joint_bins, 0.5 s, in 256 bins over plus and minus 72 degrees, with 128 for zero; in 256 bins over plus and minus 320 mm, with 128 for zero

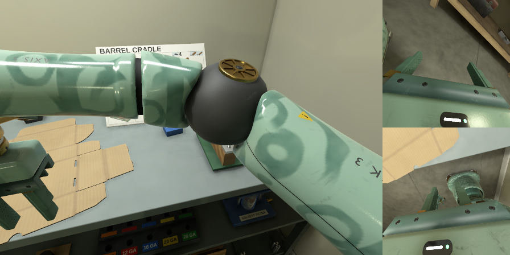R joints 123 -21 -84 66 -116 119 48, 424 180 975, 0 0 -100, 1 -100 0, 42. L joints -2 26 -47 37 78 -78 46, -113 357 384, -86 -8 -51, -27 91 31, 110. Torso joints 184. Base. Head -14 34. Camera 224 -23 1233, 80 -20 -56, -25 -97 0

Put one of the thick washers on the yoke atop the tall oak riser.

128 128 128 128 128 128 128 98 128 128 128 128 128 128 128 255 128 135 157 128 128 128
